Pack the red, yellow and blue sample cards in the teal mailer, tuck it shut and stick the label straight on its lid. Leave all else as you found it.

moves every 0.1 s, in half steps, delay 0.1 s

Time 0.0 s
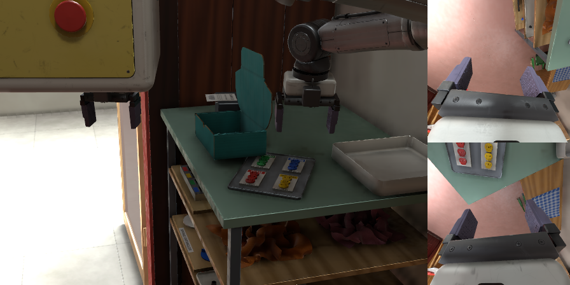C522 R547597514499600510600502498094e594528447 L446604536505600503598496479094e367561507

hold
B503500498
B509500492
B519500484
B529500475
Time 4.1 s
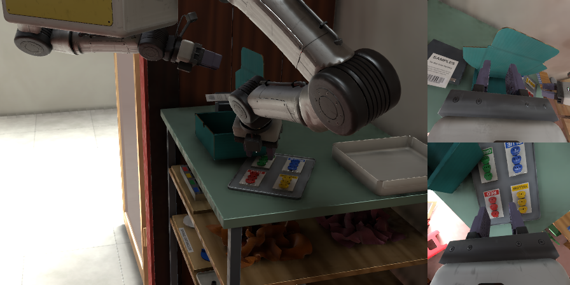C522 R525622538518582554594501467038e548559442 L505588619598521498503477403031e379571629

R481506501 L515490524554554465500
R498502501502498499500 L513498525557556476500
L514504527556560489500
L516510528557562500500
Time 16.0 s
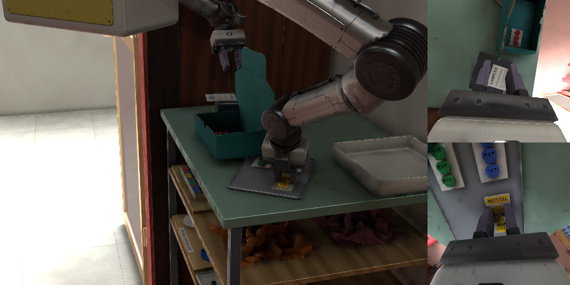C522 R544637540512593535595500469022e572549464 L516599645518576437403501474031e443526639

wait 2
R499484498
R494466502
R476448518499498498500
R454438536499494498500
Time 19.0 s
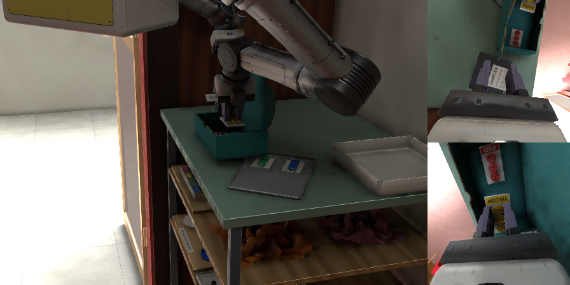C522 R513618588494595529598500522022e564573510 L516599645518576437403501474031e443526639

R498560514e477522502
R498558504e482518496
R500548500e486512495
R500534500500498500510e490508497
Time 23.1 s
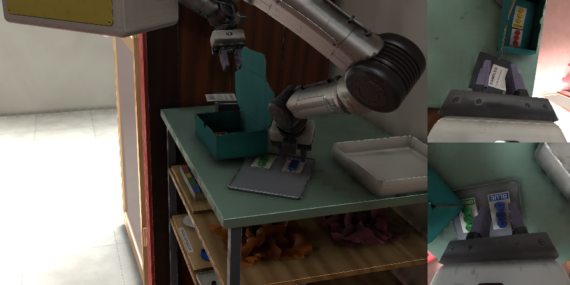C522 R552635564517584552595500469038e570559473 L516599645518576437403501474031e443526639

R500506500
hold
R502500499500502500473
hold
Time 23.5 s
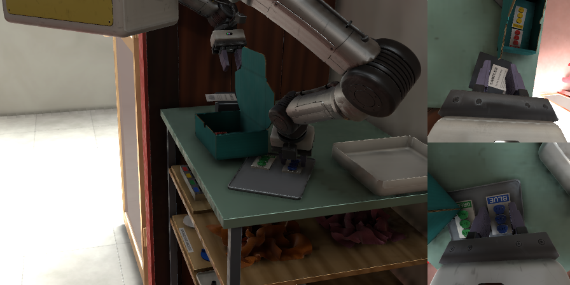C522 R552636564518584551595500468038e570559473 L516599645518576437403501474031e443526639

hold
hold
hold
hold
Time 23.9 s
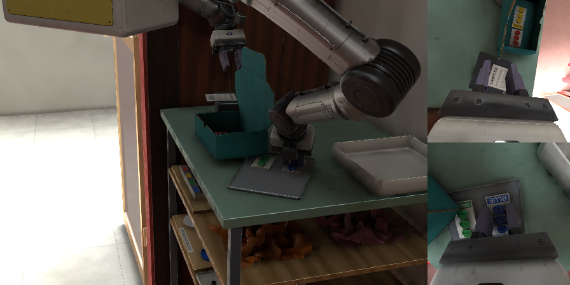C522 R552636564518584551595500468022e570559473 L516599645518576437403501474031e443526639

hold
hold
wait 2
R499484496500498500500
R493466488500496500500
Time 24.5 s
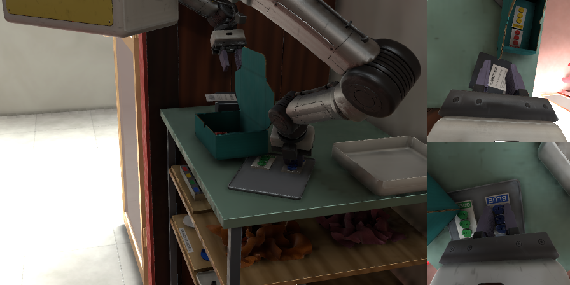C522 R552635564517584552595500468021e570558473 L516599645518576437403501474031e443526639

R478452469497490500500
R457444455496484501500
R443440452496478501500
R433438462494474502500
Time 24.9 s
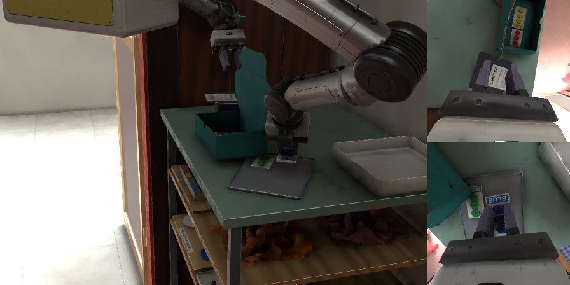C522 R543623556512585551598499479021e574549467 L516599645518576437403501474031e443526639

R428440486493474500500
R422444512496472501500
R423458541496474501500
R432474562496476501500
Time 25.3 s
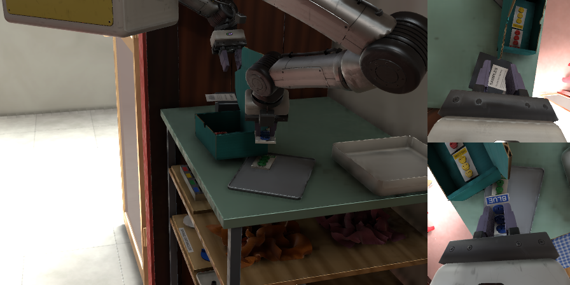C522 R527611557502587549600499499021e575551472 L516599645518576437403501474031e443526639

R443488581498478501500
R452498590498482501500e475570585
R460508591498486501500
R466514592500486500500
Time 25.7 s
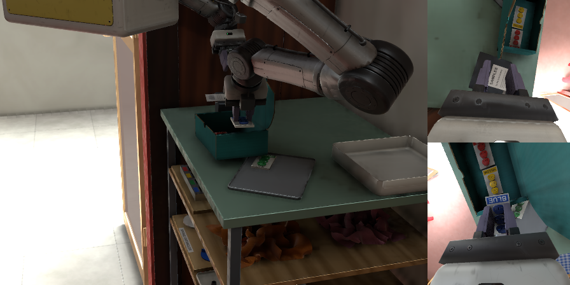C522 R516611576494588547599499513021e570566490 L516599645518576437403501474031e443526639

R473516589500488500500
R477516581500490500500
R484512559500494500500
R490508537500496500500
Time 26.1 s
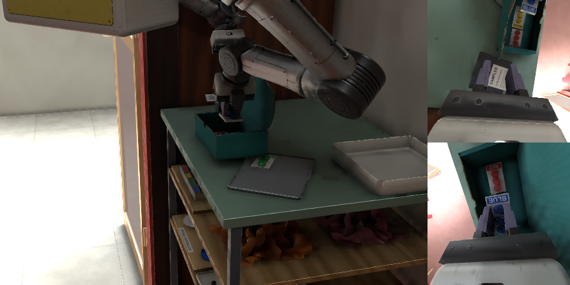C522 R511614593491588546598499521021e565572506 L516599645518576437403501474031e443526639

R496504515
hold
hold
R500500500
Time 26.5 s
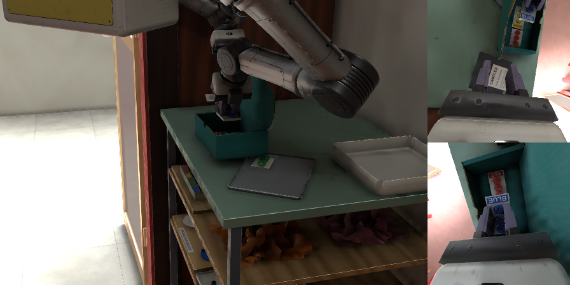C522 R511615595490588546598499522021e564572508 L516599645518576437403501474031e443526639

hold
hold
hold
R502510499
R503522500
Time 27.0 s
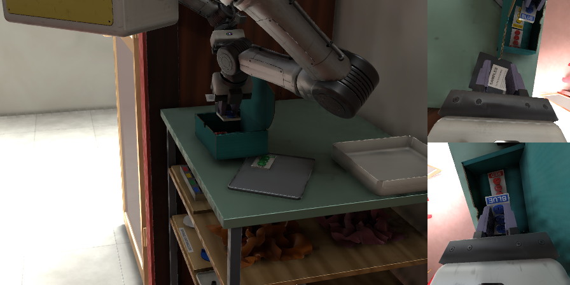C522 R511615595490588546598499522021e564573508 L516599645518576437403501474031e443526639

R500536507
R498546514
R496550518
R496546518e478520507
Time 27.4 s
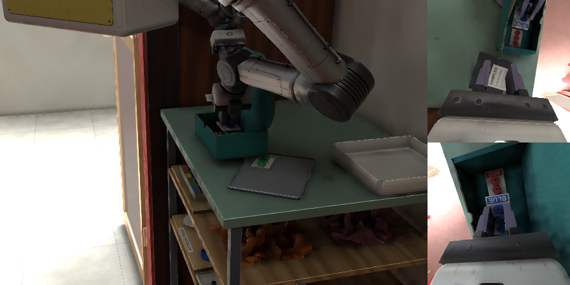C522 R510625597490588546598499522021e561575510 L516599645518576437403501474031e443526639

R497538510
R500530503500500500510
R500516500500500500508
hold
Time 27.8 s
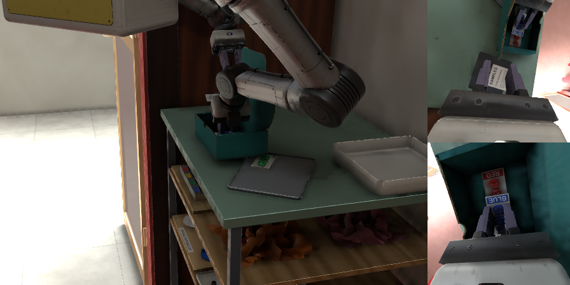C522 R510631599490588546598499522021e559578510 L516599645518576437403501474031e443526639

hold
R500500500
hold
hold
hold
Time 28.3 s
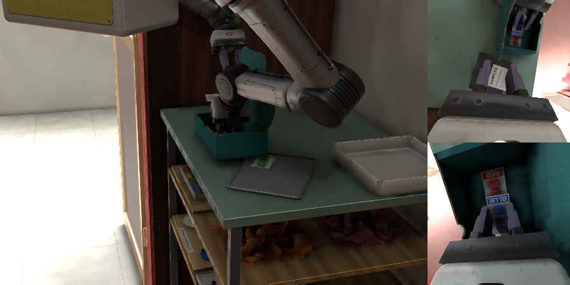C522 R510631599490588546598500522029e559578510 L516599645518576437403501474031e443526639

hold
R500486500
R502468499
R505444489
R501428477500500500503
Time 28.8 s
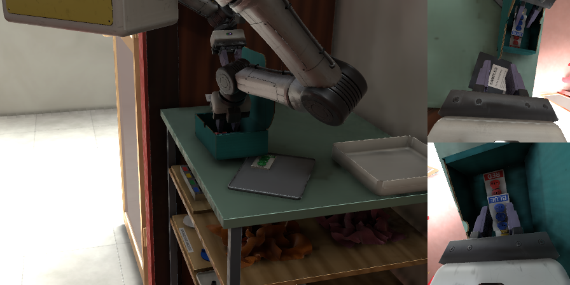C522 R510624598490588546598499522029e561576510 L516599645518576437403501474031e443526639

R480434463494500499500
R456450453488498497500
R441462446483496497500e485514511
R445466441480498497500
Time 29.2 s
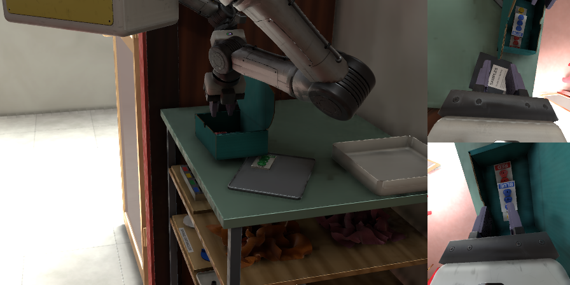C522 R503612588491592539597500523032e562575510 L516599645518576437403501474031e443526639

R469464431479498495500
R501460430478496494500
R536460441481498494500
R560460456485498496500
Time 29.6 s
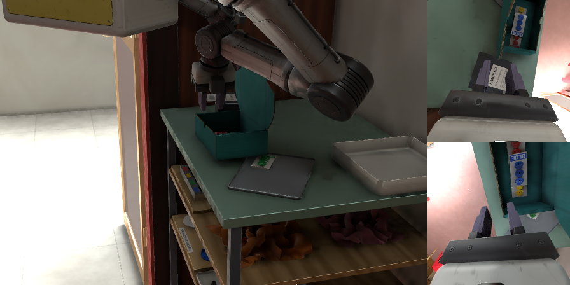C522 R502604574494597525597499525032e565572509 L516599645518576437403501474031e443526639

R574460469489498498500
R581460478492498499500e548442457
R582462487493500500500
R580464491494500499500
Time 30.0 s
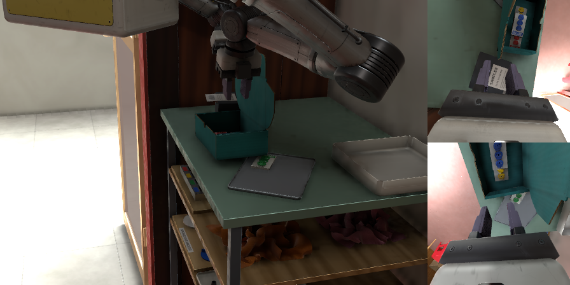C522 R519595569495598519597500526032e575559500 L516599645518576437403502474031e443526639

R580466494496500498500
R576466496496500498500
R560474498
R539484499
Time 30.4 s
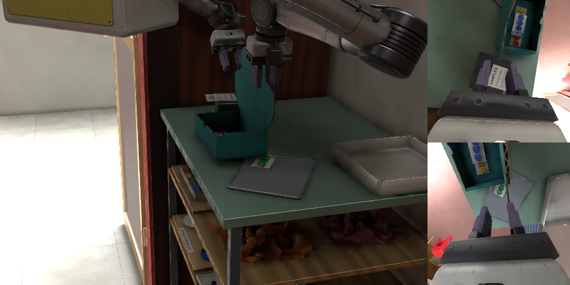C522 R535588568496599516597500526032e582547493 L516599645518576437403502474031e443526639

R517494500
hold
R500500500
hold
hold
